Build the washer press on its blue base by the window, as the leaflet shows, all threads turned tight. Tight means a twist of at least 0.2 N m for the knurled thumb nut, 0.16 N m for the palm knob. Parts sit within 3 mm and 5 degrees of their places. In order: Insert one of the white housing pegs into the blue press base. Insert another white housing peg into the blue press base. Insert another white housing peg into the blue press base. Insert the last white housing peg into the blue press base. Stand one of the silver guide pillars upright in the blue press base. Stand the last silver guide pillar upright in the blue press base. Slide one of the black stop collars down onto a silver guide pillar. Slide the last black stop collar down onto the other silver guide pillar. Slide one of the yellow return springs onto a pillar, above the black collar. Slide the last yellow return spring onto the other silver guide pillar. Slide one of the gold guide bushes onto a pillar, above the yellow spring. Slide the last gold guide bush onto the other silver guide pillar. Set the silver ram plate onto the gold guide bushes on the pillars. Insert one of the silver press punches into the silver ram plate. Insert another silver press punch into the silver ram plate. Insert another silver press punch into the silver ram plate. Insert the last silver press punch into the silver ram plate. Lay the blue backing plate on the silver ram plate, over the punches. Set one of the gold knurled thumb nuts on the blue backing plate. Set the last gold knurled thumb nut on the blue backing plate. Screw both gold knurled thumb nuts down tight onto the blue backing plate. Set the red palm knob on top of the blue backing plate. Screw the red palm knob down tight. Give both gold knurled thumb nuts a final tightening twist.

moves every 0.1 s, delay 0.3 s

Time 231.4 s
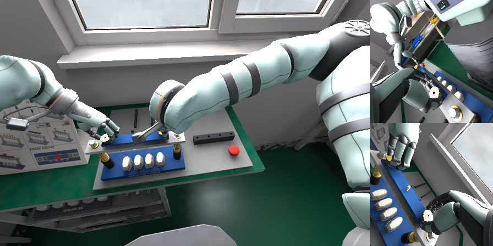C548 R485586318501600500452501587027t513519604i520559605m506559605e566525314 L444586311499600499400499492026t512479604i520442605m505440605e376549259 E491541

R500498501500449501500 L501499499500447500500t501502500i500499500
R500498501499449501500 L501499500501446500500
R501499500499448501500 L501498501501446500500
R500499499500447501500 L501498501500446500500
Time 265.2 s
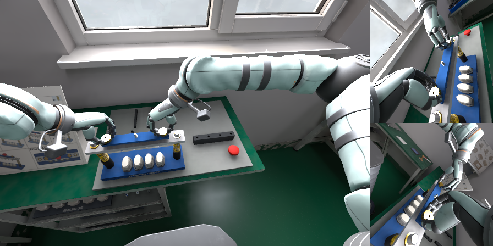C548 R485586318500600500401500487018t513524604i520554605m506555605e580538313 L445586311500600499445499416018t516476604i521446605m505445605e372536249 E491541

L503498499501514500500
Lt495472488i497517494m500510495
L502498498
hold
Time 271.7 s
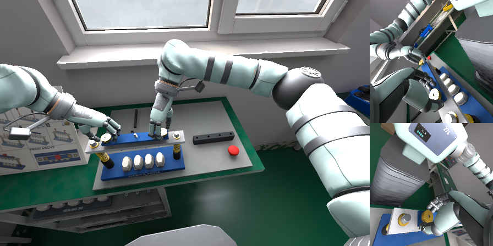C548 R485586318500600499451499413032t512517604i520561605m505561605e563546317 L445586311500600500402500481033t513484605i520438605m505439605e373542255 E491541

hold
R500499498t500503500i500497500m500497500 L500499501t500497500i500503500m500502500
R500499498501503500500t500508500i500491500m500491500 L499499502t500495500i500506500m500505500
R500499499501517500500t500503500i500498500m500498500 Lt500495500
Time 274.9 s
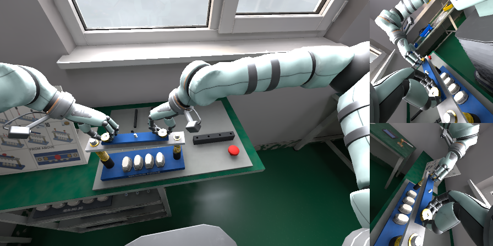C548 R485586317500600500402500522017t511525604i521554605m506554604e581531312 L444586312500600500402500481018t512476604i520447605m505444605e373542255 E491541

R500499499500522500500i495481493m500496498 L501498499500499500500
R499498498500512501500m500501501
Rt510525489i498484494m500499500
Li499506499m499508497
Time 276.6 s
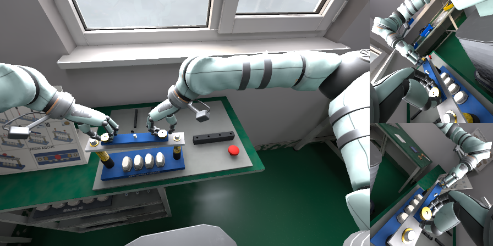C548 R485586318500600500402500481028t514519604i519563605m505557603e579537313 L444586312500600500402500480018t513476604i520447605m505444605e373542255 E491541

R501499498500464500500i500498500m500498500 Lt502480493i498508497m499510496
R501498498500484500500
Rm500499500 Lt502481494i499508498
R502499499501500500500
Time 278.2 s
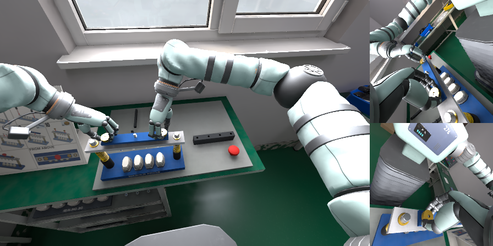C548 R485586317500600500450500413018t513524604i520554605m505556605e563545317 L444586311500600500402500480018t513476604i521447605m505445605e374542254 E491541

R501498499500529500500t508527489
R501498499500529500500
R500498499500523501500t512527489 Lt502483494
hold
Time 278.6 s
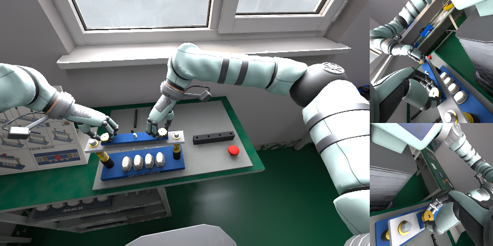C548 R485586317500600500421500439017t507525603i520553605m506556605e571543316 L444586312500600500402500480018t512476604i520447605m505445605e373542255 E491541

Rt516527488 Lt502484495i499506498
R501498500501501500500
Rt518527488
hold
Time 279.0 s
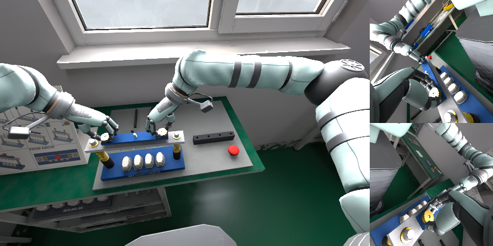C548 R485586317500600499408499461016t504525603i520552605m506556605e577540314 L444586312500600500402500480018t512477604i520448605m505445605e373542255 E491541

R501498499500508500500
R501498499500522500500t519527488m498485493
R501498499500524500500
R502498499500513500500t520527489i497488495
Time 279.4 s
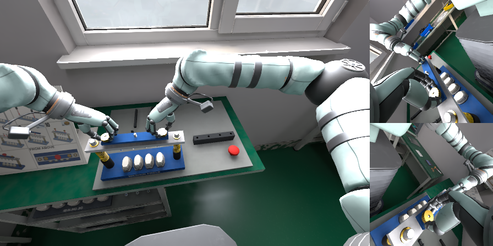C548 R485586317500600500407499462016t504525603i520552605m506556605e577540314 L444586312500600500402500480018t512477604i520447605m505445605e374542255 E491541

hold
R501498500
hold
Rt505525488i499487495m500482492
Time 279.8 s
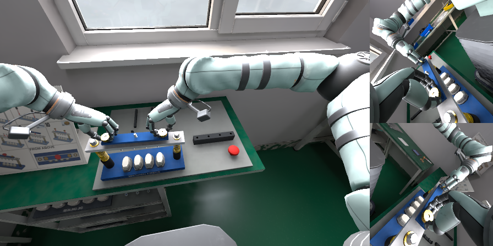C548 R485586317499600499401499485017t506525603i520553605m505556605e580536313 L444586312500600500402500480018t512476604i520447605m505445605e373542255 E491541

Rt493511495i500490497m500487495 Lt501485495i499509498m500511495
Rt492506498m500488496
Rt492506498i499492497m500489496
Rt492504499i498492497m500490496
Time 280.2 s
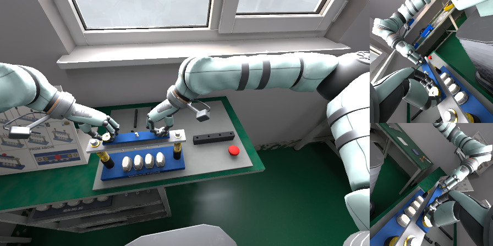C548 R485586317500600499401499486000t525544597i519547603m505551603e580536313 L445586312500600500402500480018t513474604i520445605m505443606e374542255 E491541

Rt491499502i499495499m500492498
R503499500501499500500t492497502i500496499m500494498
R503499500501497500500t493487504i501503500m500501499
R503499500500494499500t491477506i501511501m500508500
R503499500500492499500t491474506i501512501m500511500 Lt500487496
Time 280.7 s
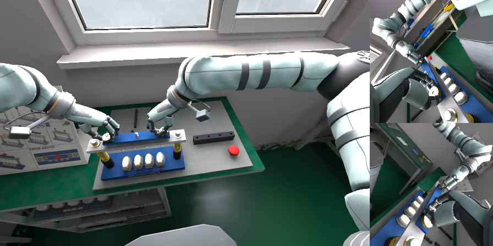C548 R485586317499600500401499487000t523543599i519548604m505550605e580536313 L445586312500600500402500480018t513474604i520445606m505443605e374542255 E491541

R503500500500481500500t491476504i500510501m500510500
R502500499500463500500m500505500
R501499499500451500500t498496500m500501500 Lt500484495i499506498m500509497
R500499499500447500500t500501500e459510508
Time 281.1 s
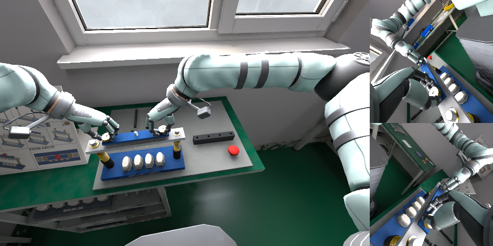C548 R485586318500600500402500479018t517527604i520557605m505557605e579537313 L444586312500600500402500480018t513475604i520447606m505444605e374542255 E491541

R500498499500458500500 Lt500485496
R500498498500480500500 Lt500486496
Rt500501500
Lt500487496i499505498
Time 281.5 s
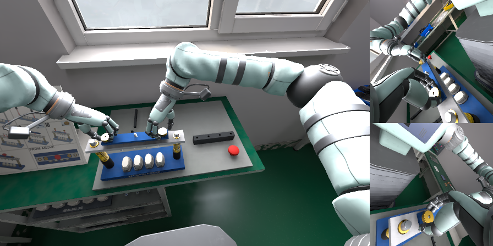C548 R485586318500600500436500423034t512515605i520562606m505562605e567544316 L444586312500600500402500480018t512476604i520447605m505444605e373542255 E491541

Lm500508497
hold
Rt500506500i500494500m500495500
Rm500489500 Lt501485495i499506498m500509496
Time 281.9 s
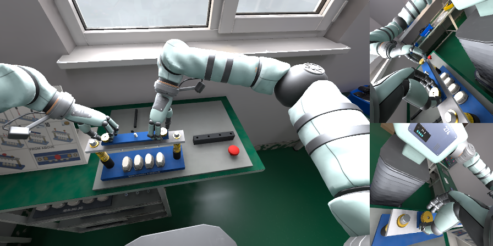C548 R485586317500600500451500413033t512516605i520562606m505562605e563544317 L444586312500600500402500480018t512476604i520447605m505444605e373542255 E491541

Rt500506500i500493500
Rt500501500i500493500m500495500
Rt501508498i500496499m500498499 Lt501484495i499507498m499510496
R501499500t502520494i499493497m500493496 Lt501483494
Rt503529488i498489495m499488493
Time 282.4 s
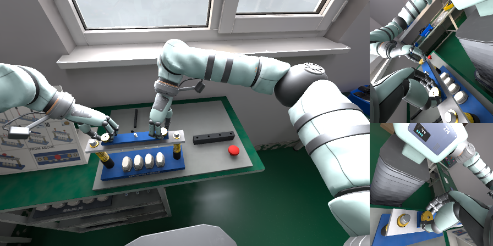C548 R485586317500600500451500413022t512520605i520556606m505554606e563544317 L444586312500600500402500480018t513476604i520447605m506444605e374542255 E491541

Rt503527489
R501498498500509500500t502522492i498491497m499489495
R501498498500526500500t502524491i498490496m500487495
R501498499500537500500t503527489i498489496m500486494 Lt501482494i498507498m500511496
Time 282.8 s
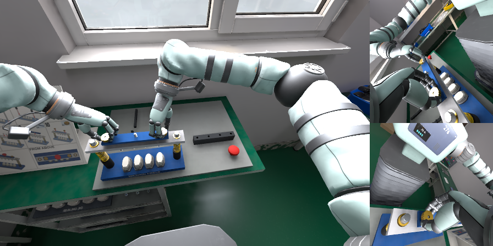C548 R485586318500600500451500413017t513523604i520552605m505554605e563544317 L444586312500600500402500480018t513476604i521447605m505444605e373542254 E491541

R501498499500541500500t506529488i498489496m499484493
R501498499500532501500t510529488e522487494
R500498499500515501500t514528489i498492497m498482492 Lm500510496
Rt517527489i498494497 Lt501483495i499506498
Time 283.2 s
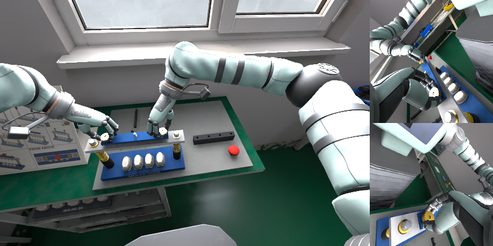C548 R485586317501600500425500434017t507524604i520550604m506556605e571543316 L444586312500600500402500480018t513476604i520448605m505445605e373542254 E491541

Rt518526490m499483492 Lm500509496
Rt518525491i498495498 Lt501484495
Rt519525491m500483493 Li499505498
R501498500501505500500t519525490 Lt501484496i499505499m500508497
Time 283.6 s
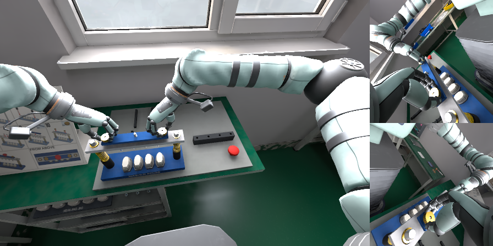C548 R485587317500600499409500458015t502525603i520548604m505556605e576540314 L444586312500600500402500480018t512476604i520447605m505445605e373542255 E491541

R501498500501514500500t519525490
R500498500500515500500 Lt501483495
R500498500t516523491m498482492 Lt501485495
Rt502516493i499495498m498480490 Lt500487496m500508497
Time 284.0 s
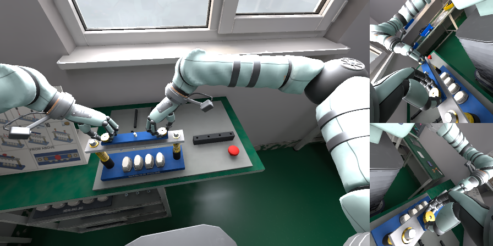C548 R485587317500600500408500460016t504524603i520549604m506557605e577539314 L444586312500600500402500480018t512477604i520447605m505445605e373542255 E491541

Rt494509497i500493498m499489495 Lt499491497
Rt493506498m500490496
Rt495504499i500493498m500491497 Lm499511496
Rt495502500i499493498 Lt500490497
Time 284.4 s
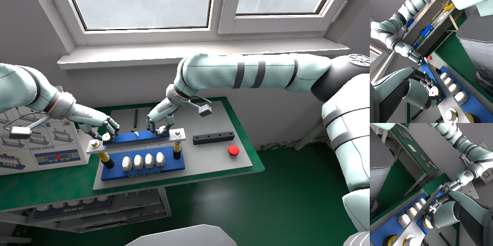C548 R485586318500600499404499473000t522541598i518547603m505550604e578538314 L445586312500600500402500480018t513474604i520445606m505443606e374542255 E491541

Rt495498502i499495499m499493498 Lt500489496i499509497m500512495
Rt494495502i500498499m499496498 Lt500494499i500504499m500506498
Rt494482505i501510502m500508501 Lt500501500i500499500m501500500
Rt494470505i502520502m500516501 Lm500499500
Rt495469503i500522501m500519500 Lt500501500i499498500m500498500
